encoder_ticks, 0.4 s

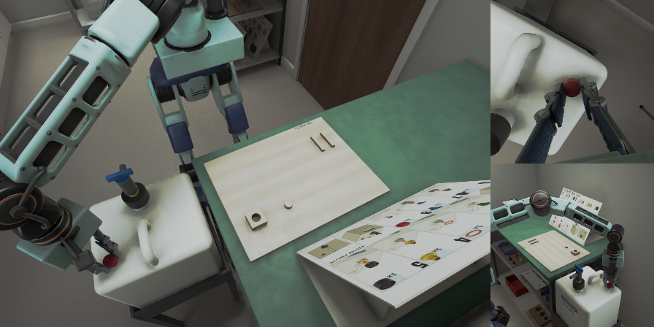R joints 14 71 -49 58 -130 -70 -100, 569 -374 32, 1 1 -100, 68 -73 0, 25. Torso joints 359. Base. Camera 843 -145 597, -54 21 -81, 41 91 -3
2208,2852,1490,2703,569,1252,911,25,359,0,0,2048

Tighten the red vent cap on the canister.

2181,2881,1416,2707,643,1230,1457,0,359,0,0,2048
